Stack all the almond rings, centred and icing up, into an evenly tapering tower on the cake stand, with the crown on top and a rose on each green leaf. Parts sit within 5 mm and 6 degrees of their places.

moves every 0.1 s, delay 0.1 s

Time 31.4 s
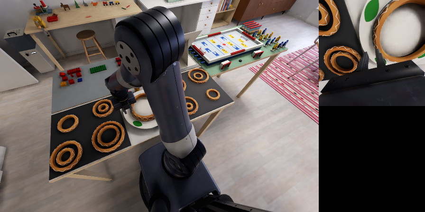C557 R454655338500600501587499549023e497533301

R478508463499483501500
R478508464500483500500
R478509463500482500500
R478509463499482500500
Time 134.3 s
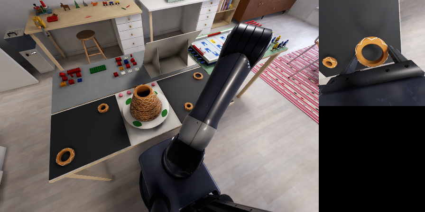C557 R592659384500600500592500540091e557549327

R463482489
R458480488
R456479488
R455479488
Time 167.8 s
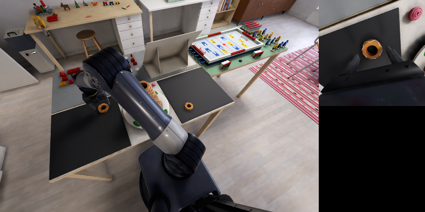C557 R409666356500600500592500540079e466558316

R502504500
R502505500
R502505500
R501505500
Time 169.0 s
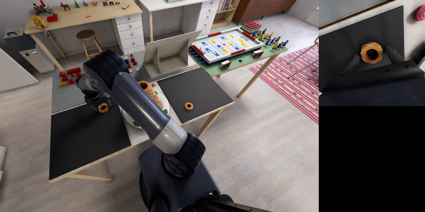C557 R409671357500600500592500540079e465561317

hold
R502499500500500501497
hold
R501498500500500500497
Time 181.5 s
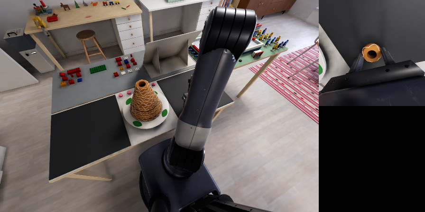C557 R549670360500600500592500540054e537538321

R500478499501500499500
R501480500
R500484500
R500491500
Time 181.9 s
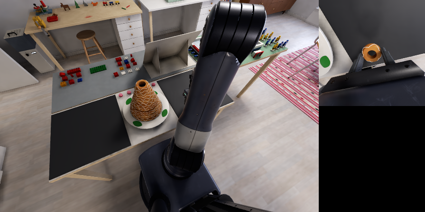C557 R549662360501600501592499540054e535534313

hold
hold
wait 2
R494492499
R487483499
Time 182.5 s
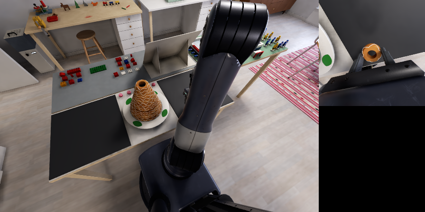C557 R549660360501600501592499540054e535533312

R480473498
R475467497
R471463497
R470462498
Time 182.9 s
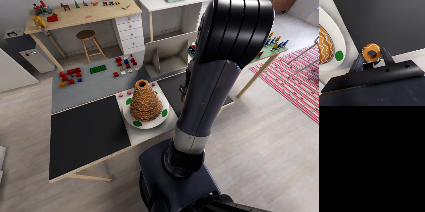C557 R541649360501600501592499540054e529529302

R470461498499500501500
R470461497
R469461497
R469461498
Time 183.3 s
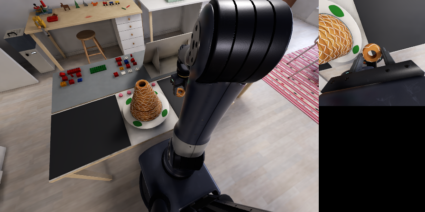C557 R527632359500600500592500540054e524526288

R469460498
R468463498
R464470498
R458478498
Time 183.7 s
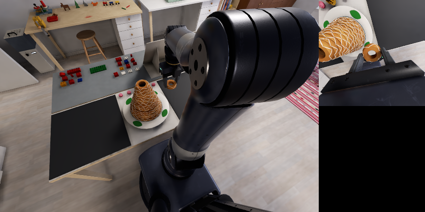C557 R513615358500600500592500540054e523525279

R454487497
R453495496
R457498497
R462499498
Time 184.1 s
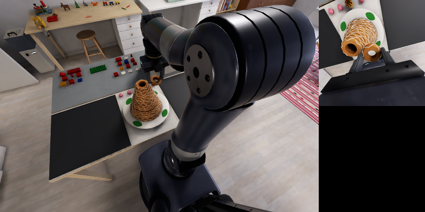C557 R493608356500600500592500540054e522525280

R472499498
R481500498
R491500499
R498500500
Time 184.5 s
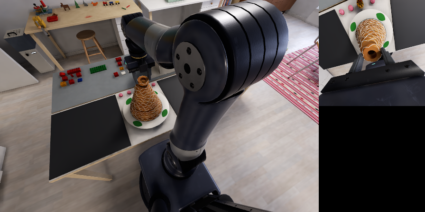C557 R480608355500600500592500540054e519525284

hold
hold
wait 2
R502500500
hold
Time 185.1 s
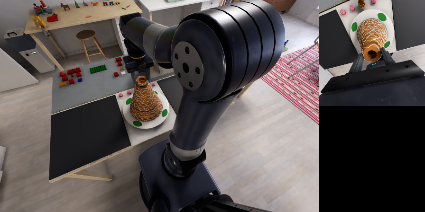C557 R480608355500600500592500540054e519525284

hold
hold
R500505501
R500510501
R500510500
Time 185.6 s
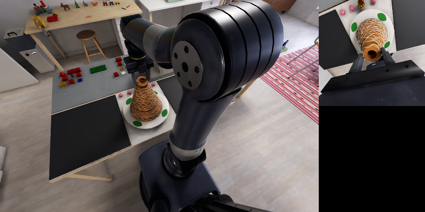C557 R480610355500600500592500540054e519525284

R500506500500500499500
hold
hold
hold
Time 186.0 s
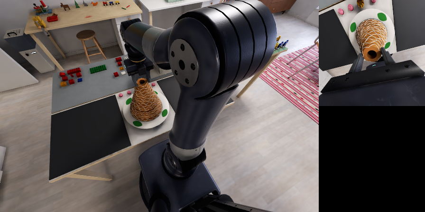C557 R479612356501600500592500540054e518525285

R501500500500500500511
hold
hold
hold
hold
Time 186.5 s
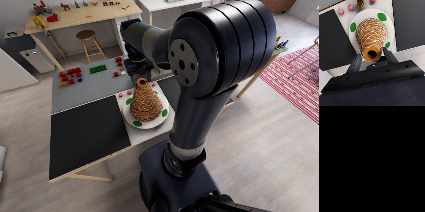C557 R480612356501600500592499540065e518525285

hold
R501489499
R499480503
R491487520500502501500
R483503537500505500497
R482522541500507500500
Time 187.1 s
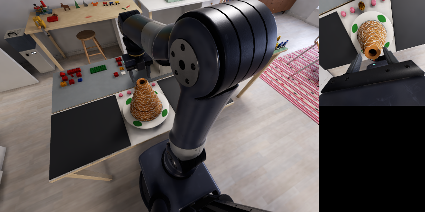C557 R478607359500600500592500539065e517526288

R485536534500508500497
R487543530501508500500
R488544528501508501497
R489545527501508501500
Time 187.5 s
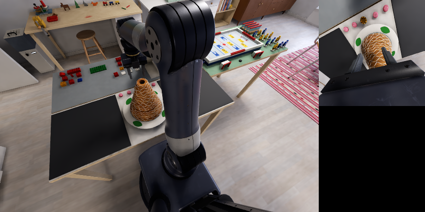C557 R471621375501600499596499528058e508531305

R489546527501509500497
R489546525501509500500
R490547523501508501497
R491543520501508501500
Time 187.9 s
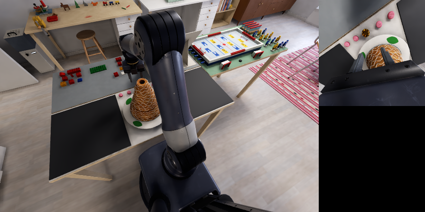C557 R466640386501600500599500516052e500540321

R493536517500508500497
R495526512500507500500
R497518508501505501500
R499508504
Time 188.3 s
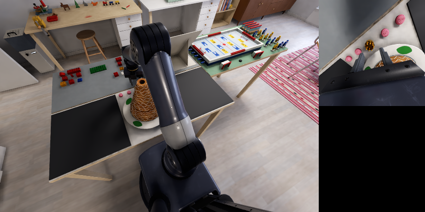C557 R462656394500600499600500504046e495550332

hold
R500499499500500500500
R500499499
hold
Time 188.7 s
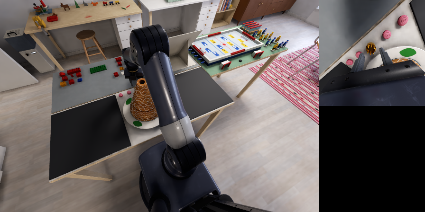C557 R462659395500600500600500502046e494551333

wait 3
R501498499
hold
R501499499
hold
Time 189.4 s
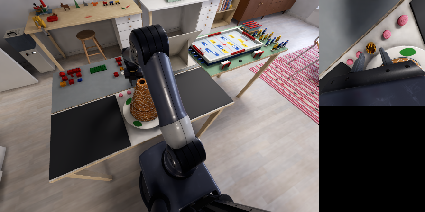C557 R462658395500600500600500502046e494551333

hold
R499506500
R498513500
R498517500
R500516500
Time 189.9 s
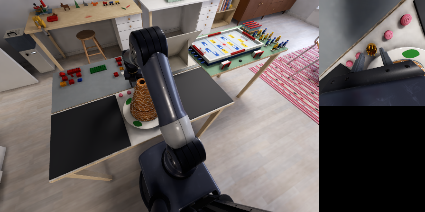C557 R461662395500600500600500502046e493553334

R501516500
R501515499
R501510499
R501504499
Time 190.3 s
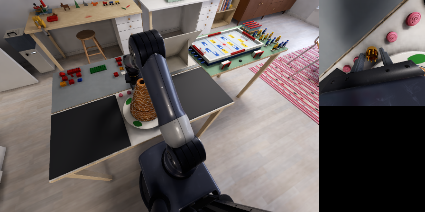C557 R461669395500600500600500502046e492556337

hold
hold
R500499500501500500497
hold
R501499499500500500497
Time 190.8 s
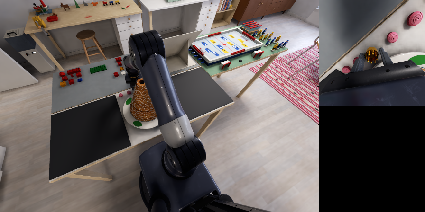C557 R461670395500600500600500502044e492557337

hold
R501499500500500500497
hold
R501500499500500500497
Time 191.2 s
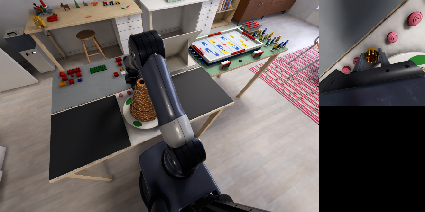C557 R461670395500600500600500502038e492557337

hold
R501500499500500500497
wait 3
R501492499
R501484499
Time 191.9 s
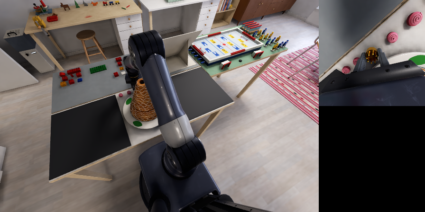C557 R461670395500600500600500502035e492557337

R500478499
R500477500
R501479500
R501484499499500500500
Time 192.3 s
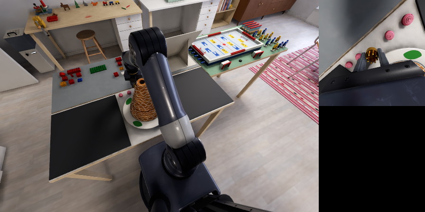C557 R461662395500600500600500502035e493553334

R501490499
hold
hold
hold
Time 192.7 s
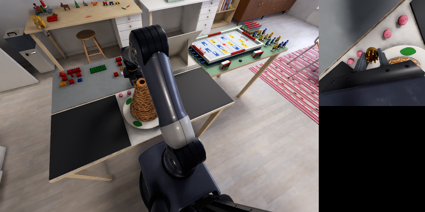C557 R461657395500600499600500502035e494551333

R502491496
R504480493
R506468489
R507461486
R508457484
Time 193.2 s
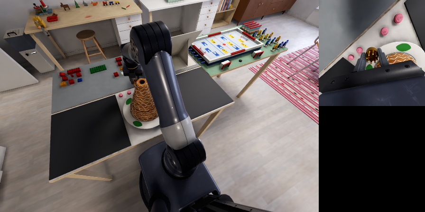C557 R462650392500600500600500502035e496546328

R508454483
R508453483
R508453483
R509454484
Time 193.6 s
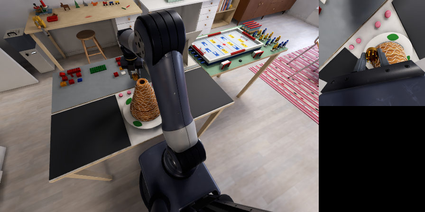C557 R465630386500600500600500502035e502537317

R509454484
R509455482
R510458479
R515471470
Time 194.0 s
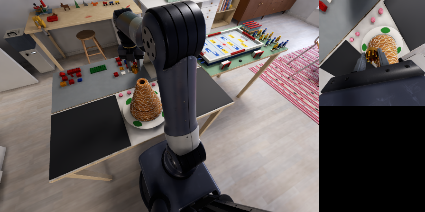C557 R469610378500600500600500502035e508530306

R519485462500500500500
R519494461
R517498465
R513500474
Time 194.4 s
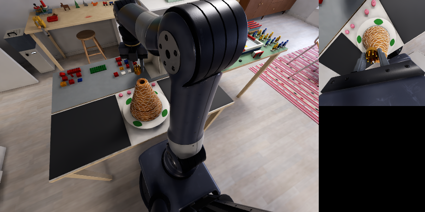C557 R476603364500600500600500502035e515526291

R509500483
R504500492
hold
hold
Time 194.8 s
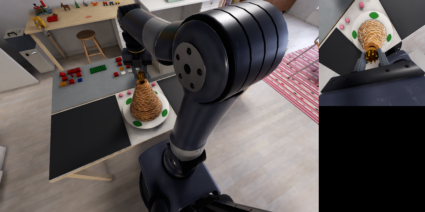C557 R479603356500600500600500502035e519525283

R501499500
hold
R501502500
R501505500
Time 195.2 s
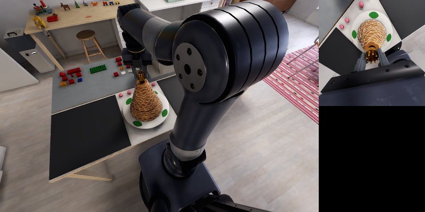C557 R479603356500600500600500502035e519525283

R501505500
R501505500
R501505500
R501505500
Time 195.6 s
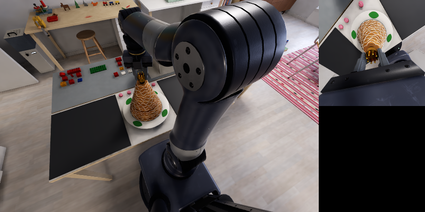C557 R480605356500600500600500502035e519525284

R501505500
R500506500
R500506500501500500500
R501505500
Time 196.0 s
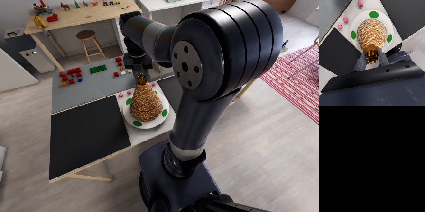C557 R480608356500600500600500502035e519525284

R501504499
hold
R501500500
hold
R500500500
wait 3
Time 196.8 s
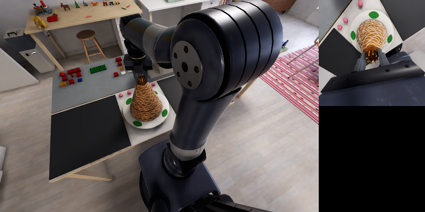C557 R480609356500600501600500502035e519525284

R501500500500500500511
hold
hold
hold
hold
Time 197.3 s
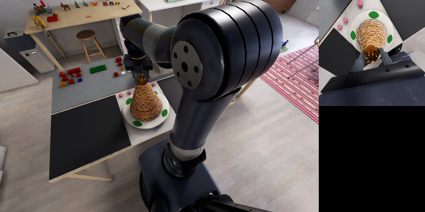C557 R480609356500600501600500502046e519525284

hold
R500499500
R500498500
R500485500
R500468501
R487469510500503500500
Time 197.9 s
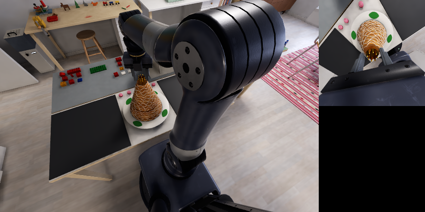C557 R479604356500600501600500502046e519525284

R471483523500507500497
R464504529499511500500
R464520527499514500497
R470533521500515500500
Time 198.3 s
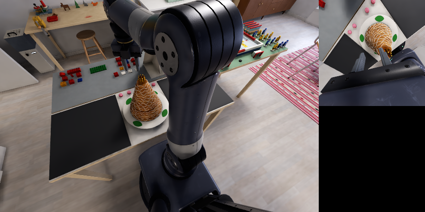C557 R467600365500600500599500489042e513527292

R475542516501516500500
R479546513501516501500
R478547513500516501500
R478546512500515500500
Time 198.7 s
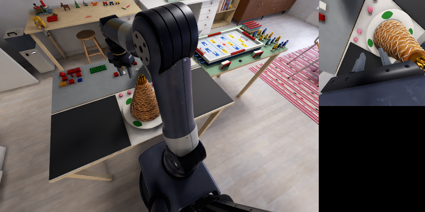C557 R456619373500600500594500466042e503532305

R478547512501515500500
R478546512501515501500
R478546511500516501500
R478545510500515500500
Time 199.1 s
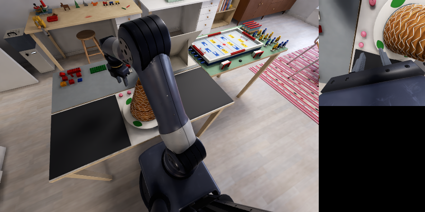C557 R446640378500600499583499445042e493541316

R477544510501515500500
R479541509501515500500
R482536507500515501500
R486527505500513501500
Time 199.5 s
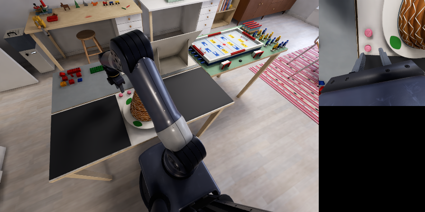C557 R436658382501600499569499427042e483552326

R491518503501509500500
R496509501501505500500
R499502501
hold
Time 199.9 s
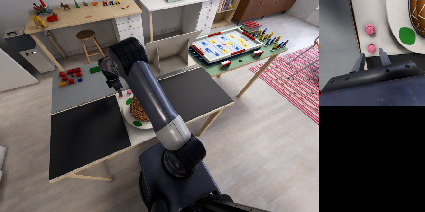C557 R432665383500600500559500419042e478558329

hold
R501505498
R501510498
R501512499
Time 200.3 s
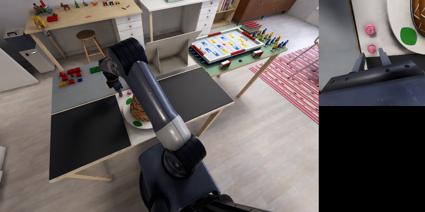C557 R432667383500600500559500419042e478559330

R501511499
R501508499
R501504499
R501501500500500501500
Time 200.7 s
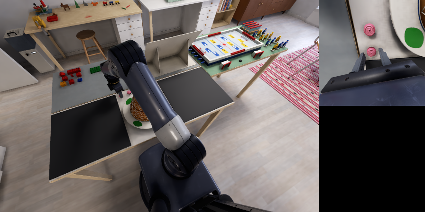C557 R432671383500600500559500420042e477561331

hold
hold
R501499499500500500497
hold
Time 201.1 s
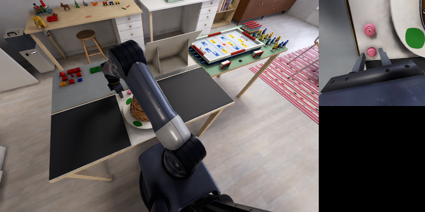C557 R432671383500600500559500420040e477561331

R501499500500500500497
hold
R501499499500500500497
R501499499
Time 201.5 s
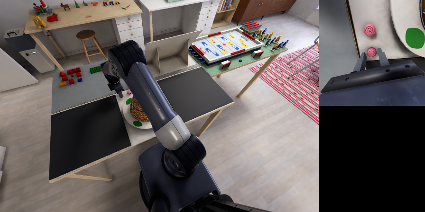C557 R432671383500600500559500420033e477562331

R501499499500500500497
hold
R501499500500500500497
hold
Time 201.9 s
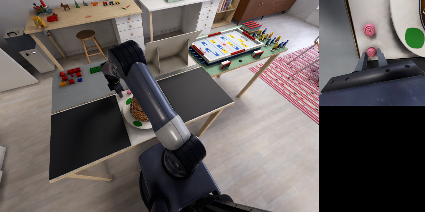C557 R432672383500600499559500420027e477562331

R501499500501500500497
hold
R501499499
hold
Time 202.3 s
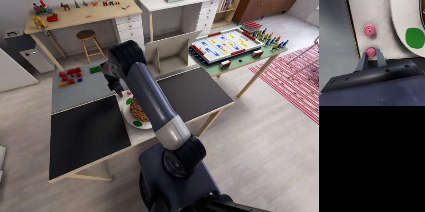C557 R432671383500600500559500420027e476562331

hold
R501491499
R501483499
R501479499
R501478500
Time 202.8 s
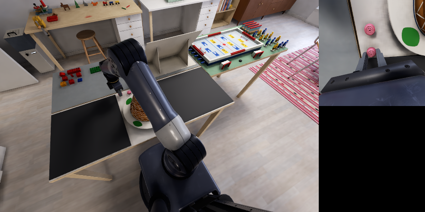C557 R432667383500600500559500420027e477560330

R501479500
R501483499
R501490499499500500500
R501496500
